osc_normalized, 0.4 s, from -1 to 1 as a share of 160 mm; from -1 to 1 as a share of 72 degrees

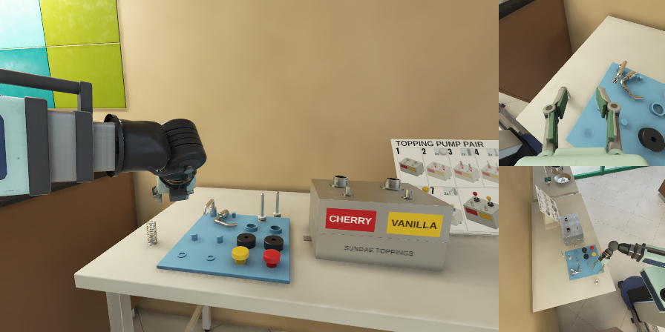R 233 544 921, -45 66 -60, 83 56 0, 50. Base. Camera 507 38 1100, -16 97 -19, 99 16 1

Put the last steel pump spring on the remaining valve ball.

[-0.169, -0.018, -0.161, 0.000, -0.001, 0.042, -0.04, 0.000, 0.000, 0.000]
